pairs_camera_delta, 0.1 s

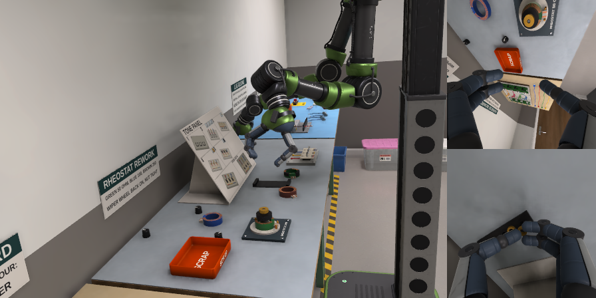R 95 15 1905, 8 96 28, 84 8 -54, 0, tips 0 -9 129, 12 9 131, -12 7 130. L 111 31 1102, -33 94 -3, 85 28 -44, 56, tips 0 37 134, 12 -36 136, -12 -36 136. Base. Camera 572, -9 -96 -28

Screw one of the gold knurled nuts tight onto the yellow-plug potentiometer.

R: position x=+10 y=-24 z=-30 rotation rx=+1.1 ry=-4.5 rz=+9.8 thumb thumb_x=+0 thumb_y=+1 thumb_z=-1 index index_x=+0 index_y=-2 index_z=-1 middle middle_x=+0 middle_y=-1 middle_z=+0 | L: position x=+0 y=+0 z=+0 rotation rx=+0.0 ry=+0.0 rz=+0.1 grip=-1 thumb thumb_x=+0 thumb_y=-1 thumb_z=+0 index index_x=+0 index_y=+0 index_z=+0 middle middle_x=+0 middle_y=+0 middle_z=+0 | base forward=+0 left=+0 turn_left=+0.0
